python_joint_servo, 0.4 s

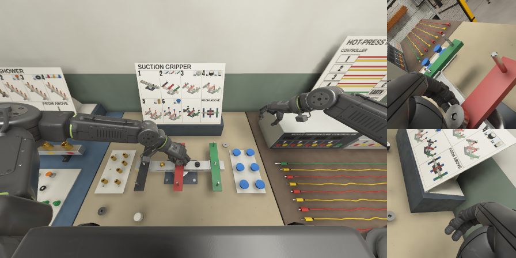R joints 74 77 -80 103 97 -50 -18, 508 -328 222, 0 0 -100, 77 64 0, 40, tips 13 13 105, 20 65 106, 5 65 105, -9 34 55, -18 33 50. L joints 87 44 -117 120 94 -34 -35, 359 63 119, 1 2 -100, 17 99 2, 29, tips 15 -20 105, 20 -62 106, 5 -62 105, -8 -34 49, -18 -33 45. Torso joints 807. Base. Head 0 52. Camera 128 0 650, 61 0 -79, 0 -100 0
right.servo_j([1.298, 1.336, -1.400, 1.794, 1.684, -0.870, -0.320])
right.gripper.move(0.040)
right.move_thumb(0.013, 0.013, 0.105)
right.move_index(0.020, 0.065, 0.106)
right.move_middle(0.005, 0.065, 0.105)
right.move_ring(-0.009, 0.034, 0.055)
right.move_little(-0.018, 0.033, 0.050)
left.servo_j([1.524, 0.776, -2.038, 2.087, 1.641, -0.593, -0.606])
left.gripper.move(0.029)
left.move_thumb(0.015, -0.020, 0.105)
left.move_index(0.020, -0.062, 0.106)
left.move_middle(0.005, -0.062, 0.105)
left.move_ring(-0.008, -0.034, 0.049)
left.move_little(-0.018, -0.033, 0.045)
torso.move(0.807)
base.move(0.000, 0.000, 0.000)
head.move(-0.002, 0.909)

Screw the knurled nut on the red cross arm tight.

right.servo_j([1.299, 1.335, -1.399, 1.792, 1.685, -0.872, -0.321])
right.move_index(0.020, 0.066, 0.105)
right.move_little(-0.017, 0.033, 0.050)
left.servo_j([1.128, 0.866, -1.716, 2.366, 0.515, -1.012, 0.926])
left.gripper.move(0.023)
left.move_thumb(0.013, -0.022, 0.105)
left.move_index(0.020, -0.057, 0.106)
left.move_middle(0.005, -0.058, 0.105)
left.move_ring(-0.008, -0.034, 0.055)
left.move_little(-0.018, -0.033, 0.050)
torso.move(0.806)
head.move(0.001, 0.907)
